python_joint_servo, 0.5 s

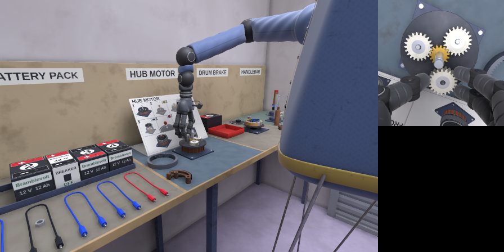R joints 103 42 -116 117 -69 -1 67, 669 -219 97, 2 1 -100, -10 99 0, 35, tips 0 -28 176, 15 28 178, -15 32 178. Torso joints 714. Base. Camera 89 565 386, 56 -79 -25, -82 -58 -2
arm.servo_j([1.801, 0.739, -2.032, 2.047, -1.212, -0.013, 1.169])
arm.gripper.move(0.035)
arm.move_thumb(0.000, -0.028, 0.176)
arm.move_index(0.015, 0.028, 0.178)
arm.move_middle(-0.015, 0.032, 0.178)
torso.move(0.714)
base.move(0.000, 0.000, 0.000)

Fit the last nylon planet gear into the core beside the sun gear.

arm.servo_j([1.794, 0.761, -2.030, 2.076, -1.193, -0.059, 1.183])
arm.gripper.move(0.020)
arm.move_thumb(0.000, -0.021, 0.174)
arm.move_index(0.015, 0.021, 0.176)
arm.move_middle(-0.015, 0.026, 0.177)
